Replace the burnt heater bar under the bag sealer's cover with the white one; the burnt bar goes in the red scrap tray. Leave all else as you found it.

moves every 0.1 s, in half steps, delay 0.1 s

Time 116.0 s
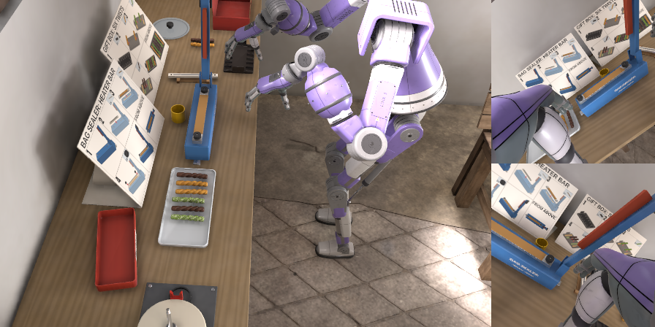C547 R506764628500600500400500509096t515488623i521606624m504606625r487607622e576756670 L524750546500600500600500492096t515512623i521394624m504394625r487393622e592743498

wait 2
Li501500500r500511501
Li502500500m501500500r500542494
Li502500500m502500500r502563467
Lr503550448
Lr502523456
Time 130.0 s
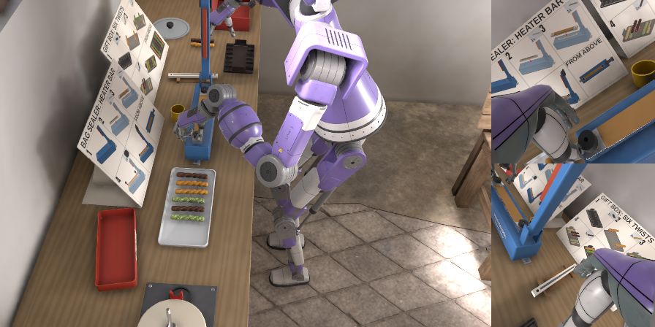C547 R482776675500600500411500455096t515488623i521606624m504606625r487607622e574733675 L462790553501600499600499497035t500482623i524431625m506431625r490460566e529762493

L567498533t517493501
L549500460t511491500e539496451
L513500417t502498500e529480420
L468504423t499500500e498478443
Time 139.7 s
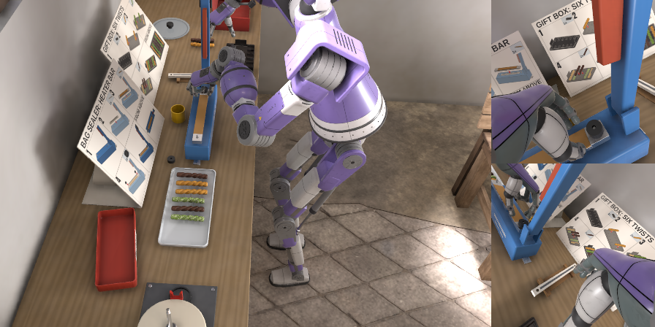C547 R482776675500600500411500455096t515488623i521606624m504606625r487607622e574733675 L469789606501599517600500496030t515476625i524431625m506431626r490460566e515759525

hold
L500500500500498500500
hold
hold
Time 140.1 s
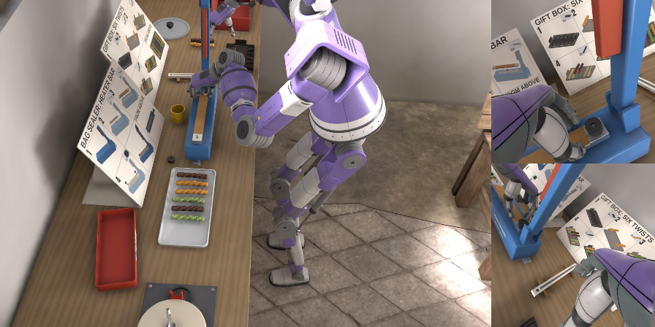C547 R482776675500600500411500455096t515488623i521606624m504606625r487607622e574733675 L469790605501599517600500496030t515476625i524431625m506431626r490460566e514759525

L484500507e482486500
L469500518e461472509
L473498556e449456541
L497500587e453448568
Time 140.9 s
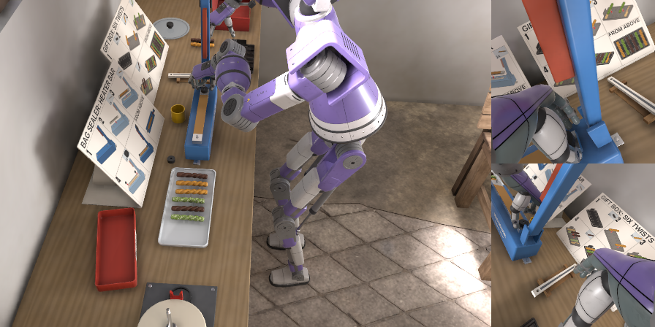C547 R482776675500600500411500455096t515488623i521606624m504606625r487607622e574733675 L472790618500599517600500496032t512478625i524431625m506431626r490460566e503748534

L467502425t499500500m499508498e483494430
L442502472t496501500m499507498e484486479
L453500544e489482543
L487500586m500500499e503484584
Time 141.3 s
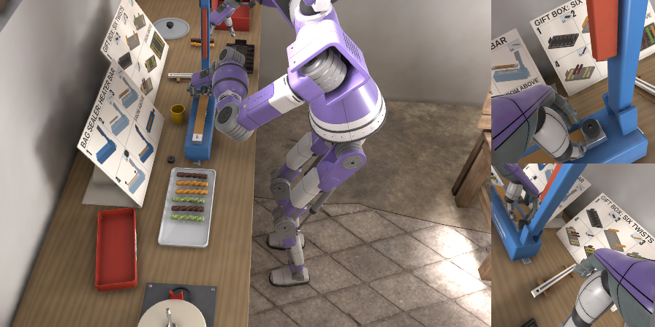C547 R482775674500600500411500455096t515488623i521606624m504606625r487607622e574733675 L467790607500599517600500497030t516475624i524430626m506431625r490460566e499746523

L537498571m500499500e517500564
L568498531t519497502e522516521
L548500468t520491501e510522461
L515502418t504497500e497516416
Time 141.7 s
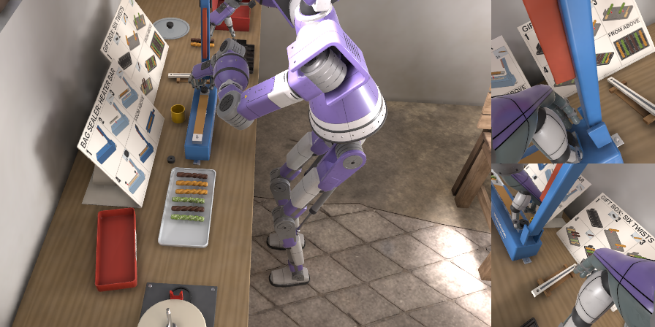C547 R482776675500600500411500455096t515488623i521606624m504606625r487607622e575733675 L472790618501599517600500496032t512478624i524431625m506431625r490460566e501746533

L468504426t499500500m499508498e489500430
L441502471t497501500m500506499e484486479
L453500544t498501500m500501500e489482543
L487500586500500500500e504486582
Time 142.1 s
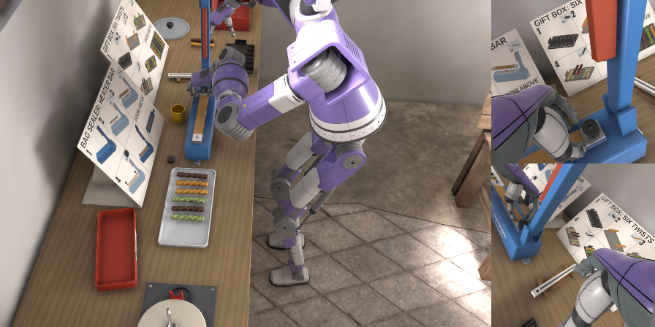C547 R482775674500600500411500455096t515488623i521606624m504606625r487607622e574733675 L467790607500599517600500497029t516475624i524430626m506431625r490460566e499746523

L536498572m500499500e515498565
L568498531t518496502
L550500466t519490501
L513500417t504497500
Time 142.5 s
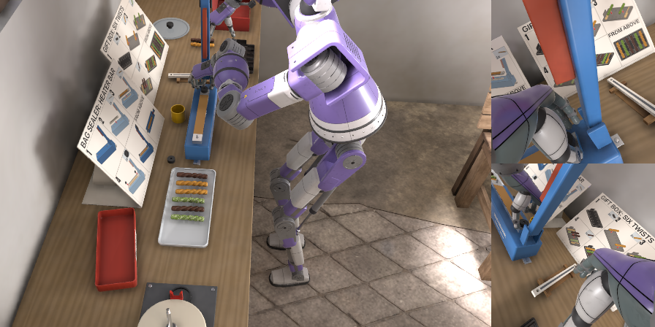C547 R482776675500600500411500455096t515488623i521606624m504606625r487607622e575733675 L472790618501599517600500496032t513478624i524431625m506431625r490460566e501746533

L468504426t499500500m499508498e486498433
L442504472i498507499m499505499e480482480
L450500544m500501500e485478545
L486500588e501484585
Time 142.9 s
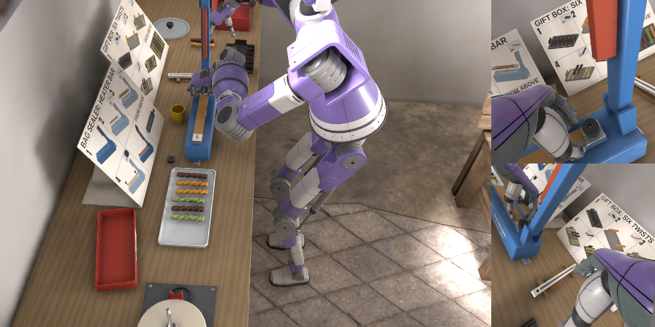C547 R482775674500600500411500455096t515488623i521606624m504606625r487607622e574733675 L467790607500598517600500497030t516475624i524430625m506431625r490460566e499746522

L536498572m500499500
L569498533t519497502
L550500466t520490501
L516500416t504497500e497514416
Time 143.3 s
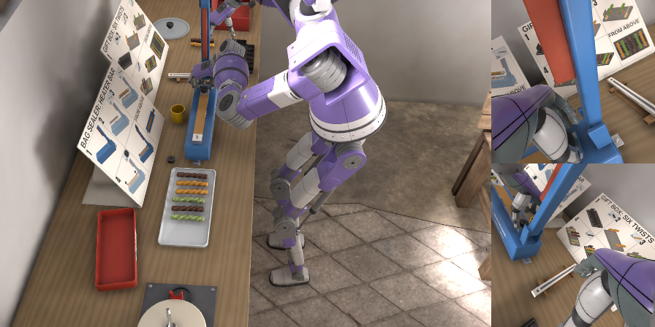C547 R482776675500600500411500455096t515488623i521606624m504606625r487607622e575733675 L472790618501599517600500496032t513478624i524431625m506431625r490460566e500746533

L486502417t499499500m499508499e488502424
L474502454t497501500m500506499e490494460
L475500486t498501500m500501500
hold
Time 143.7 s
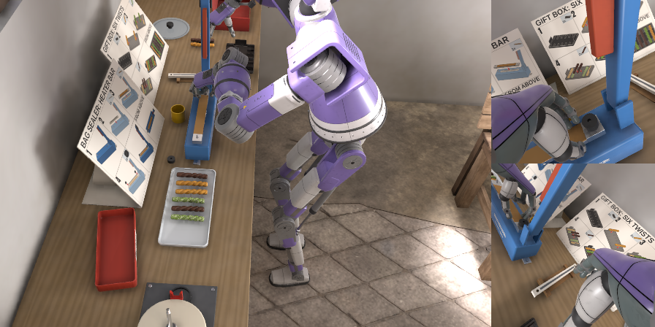C547 R482776675500600500411500455096t515488623i521606624m504606625r487607622e574733675 L471790605500598517600500497029t516475624i524430625m506431625r490460566e499747521

hold
hold
hold
hold
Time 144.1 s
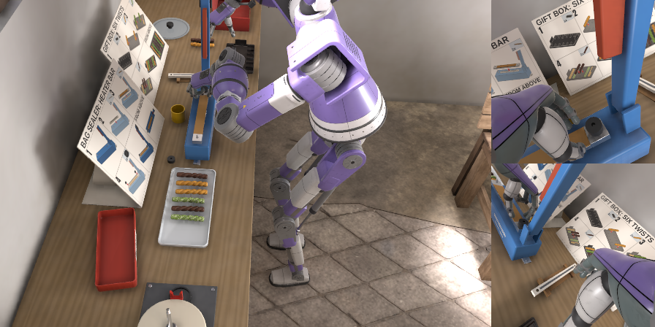C547 R482776675500600500411500455096t515488623i521606624m504606625r487607622e574733675 L469790605500599517600500497030t515476624i524431625m506431625r490460566e499747520

L502500501
L502500501
hold
hold
L482502506
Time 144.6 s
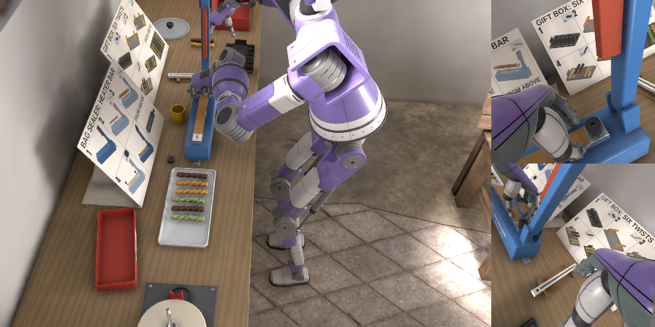C547 R482776675500600500411500455096t515488623i521606624m504606625r487607622e574733675 L469790606500599517600500497030t515476624i524431625m506431625r490460566e499747520

L468502520
L474500559
L499500588e504486585
L540498571e512496563
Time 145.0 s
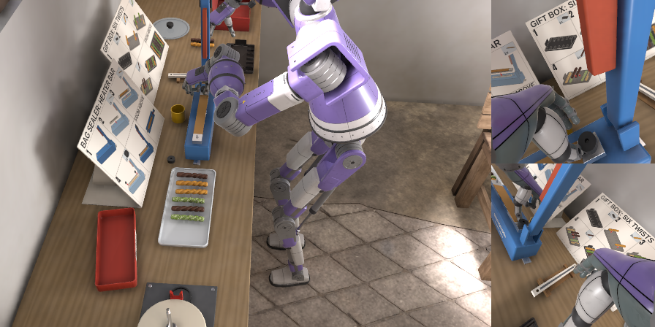C547 R482776675500600500411500455096t515488623i521606624m504606625r487607622e574733675 L465790612501599516600500497031t504477623i524431625m506431625r490460566e498745526

L568498534t519497502
L548500468t519492501
L511500415t504498500
L467504422t499500500m499508498e484498429
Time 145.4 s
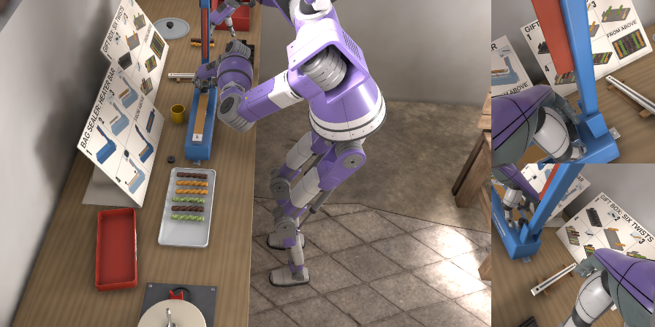C547 R482776676500600500411500455096t515488623i521606624m504606625r487607622e575733675 L474790615500598518600501496035t518476624i524429626m508422627r490460566e501747531

L441504471e478482479
L451500545t498500500e488480545
L486500588m500499500e504486585
L536498572m500499500e515500565
